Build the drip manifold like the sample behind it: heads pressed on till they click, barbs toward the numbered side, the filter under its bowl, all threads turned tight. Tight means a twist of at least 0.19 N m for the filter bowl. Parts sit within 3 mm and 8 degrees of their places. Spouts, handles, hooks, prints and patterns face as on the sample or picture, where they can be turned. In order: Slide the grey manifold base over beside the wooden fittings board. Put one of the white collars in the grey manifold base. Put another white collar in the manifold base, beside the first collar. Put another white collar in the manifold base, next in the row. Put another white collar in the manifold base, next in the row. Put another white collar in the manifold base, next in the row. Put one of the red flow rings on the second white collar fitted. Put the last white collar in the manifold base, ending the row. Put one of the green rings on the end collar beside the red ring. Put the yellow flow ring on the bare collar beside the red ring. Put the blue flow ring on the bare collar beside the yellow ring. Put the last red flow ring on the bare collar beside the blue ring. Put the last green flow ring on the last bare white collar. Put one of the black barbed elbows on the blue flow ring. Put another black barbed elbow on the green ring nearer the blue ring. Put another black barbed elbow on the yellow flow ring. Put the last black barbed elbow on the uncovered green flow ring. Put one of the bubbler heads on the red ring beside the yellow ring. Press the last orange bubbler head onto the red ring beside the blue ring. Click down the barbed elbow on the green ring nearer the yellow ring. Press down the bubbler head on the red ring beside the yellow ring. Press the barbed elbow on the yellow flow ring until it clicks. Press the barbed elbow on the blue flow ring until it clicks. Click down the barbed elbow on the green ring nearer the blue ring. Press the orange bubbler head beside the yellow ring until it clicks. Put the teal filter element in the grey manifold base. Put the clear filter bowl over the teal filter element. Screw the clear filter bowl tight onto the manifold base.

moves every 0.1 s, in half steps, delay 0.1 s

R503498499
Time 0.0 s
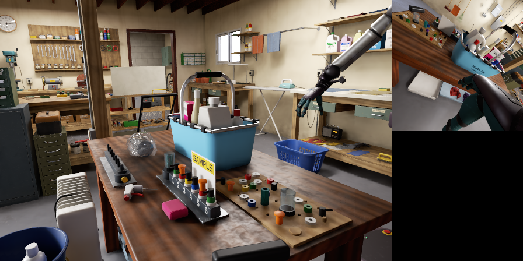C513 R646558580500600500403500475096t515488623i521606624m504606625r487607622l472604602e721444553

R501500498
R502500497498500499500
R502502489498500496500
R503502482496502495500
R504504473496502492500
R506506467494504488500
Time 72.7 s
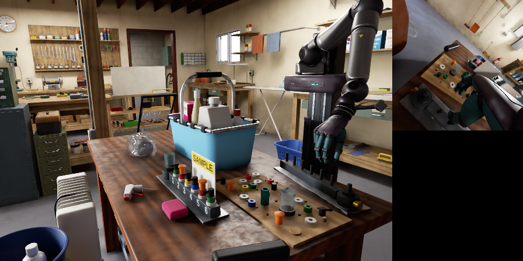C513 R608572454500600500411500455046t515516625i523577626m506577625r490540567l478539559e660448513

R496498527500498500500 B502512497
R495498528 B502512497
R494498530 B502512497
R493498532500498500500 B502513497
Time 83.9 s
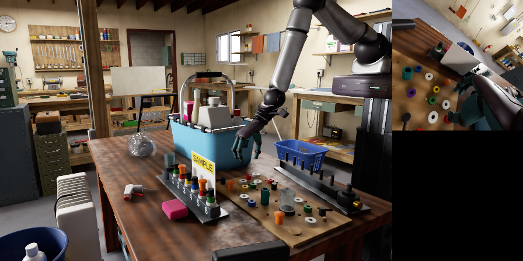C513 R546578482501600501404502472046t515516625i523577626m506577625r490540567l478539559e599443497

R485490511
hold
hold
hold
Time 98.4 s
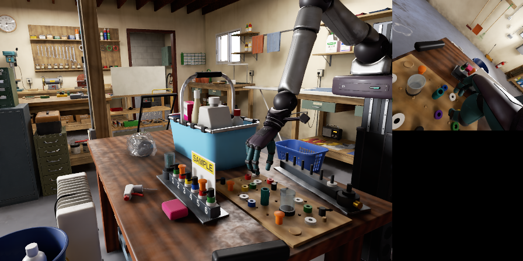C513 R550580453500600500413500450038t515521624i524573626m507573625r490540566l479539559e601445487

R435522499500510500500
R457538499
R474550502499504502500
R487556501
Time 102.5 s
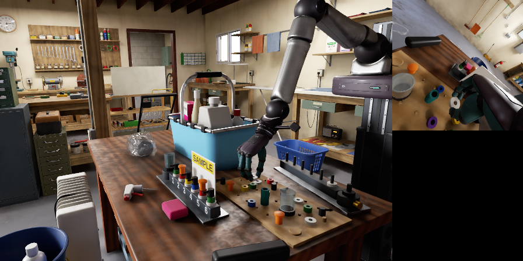C513 R547584454499600500414499449023t514524625i524560626m506562625r490540562l479539556e598451489

R623452529501472498500t502517496r500500497l500500498
R628468530499470497500l500500498
R632482530499470497500r500501498l500501498
R633490529499468497500
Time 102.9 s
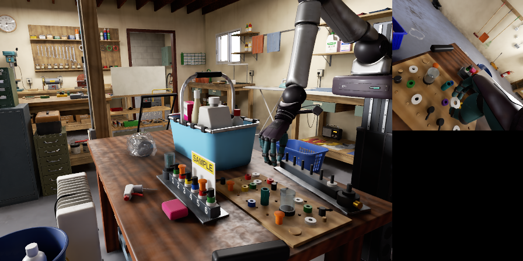C513 R564575458499600500422499438022t515524625i524560625m506562625r491540559l479540553e602438495

R632496530500470500500
R629498528500470500500r499501499l500501499
R620500527500472500500
R607500525499476497500t501512498i498494499m500495498r499501499l500501499
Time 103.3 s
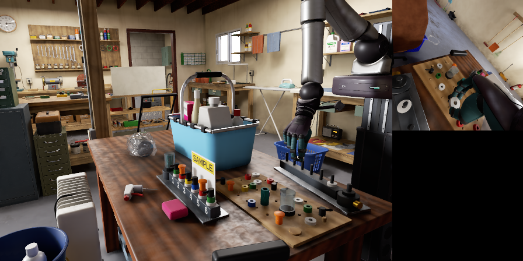C513 R589573463499600500436500423022t515524625i525560625m506562625r490541557l479541552e604435497

R587500521499480497500r500502499
R568500518499484497500i498494498
R545500512500490500500
R529500508500494500500
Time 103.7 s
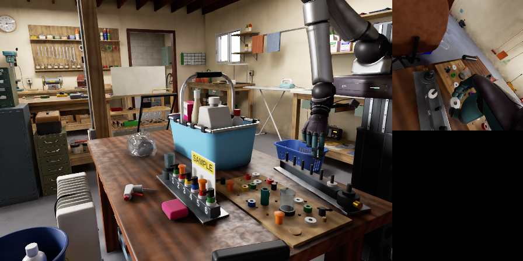C513 R605573467500600500446500416023t515524625i524560626m507562625r490543556l478542551e603435496

R515508503
R506514502
R502520501
R501520503
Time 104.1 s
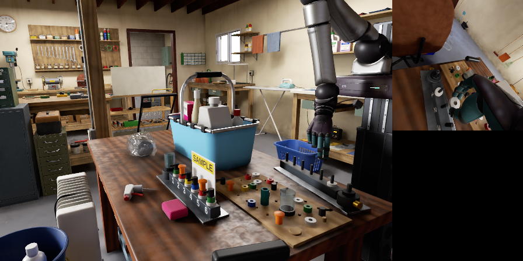C513 R609575468500600500449500414023t515524625i523560626m507562625r490543556l478542551e603437495

R502516501
R502510501
hold
hold
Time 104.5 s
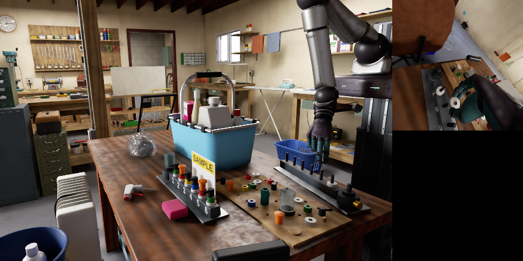C513 R609578468500600500449500414023t515524625i523560626m507562625r490543556l478542551e601440494

hold
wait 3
R502508501
R502516501
R500524500
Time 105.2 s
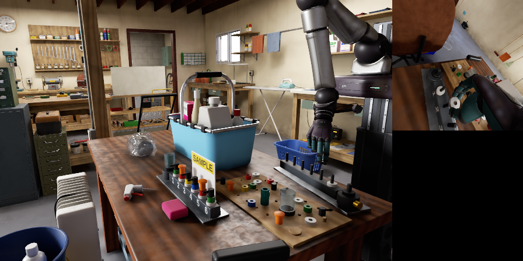C513 R609578468500600500449500414023t515524625i523560626m507562625r490543556l478542551e600441494

R500528500
R500526500
R502522501
R501518503
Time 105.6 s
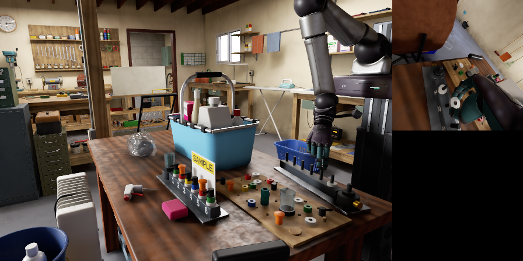C513 R609583467500600500449500414023t515524625i523560626m507562625r490543556l478542551e598446493

R501520503
R501524503
R502530501
R502534501
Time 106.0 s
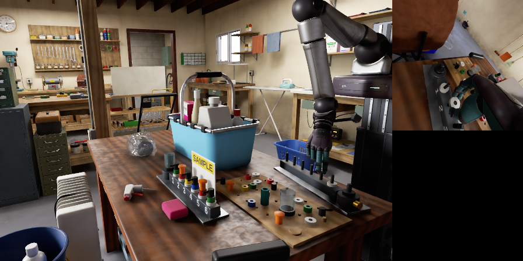C513 R609587467500600500449500414023t515524625i523560626m507562625r490543556l478542551e597450492

R502534501
R501528503
R501522503
R502512501
